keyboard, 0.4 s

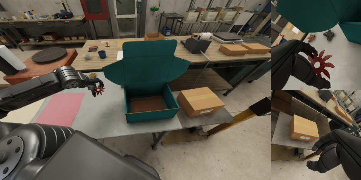R 480 328 63, 0 100 0, 42 0 91, 25, tips 13 21 104, 18 58 105, 3 57 105, -11 58 102, -23 60 91. L -225 405 365, 0 100 0, -26 0 -97, 67, tips 13 1 105, 20 -81 105, 5 -76 105, -9 -36 47, -18 -35 42. Base. Head 25 48. Camera 578, 0 74 67, 100 0 0

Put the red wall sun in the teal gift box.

R> s1 x1 L> s1 x15 B -8 -42 0.2
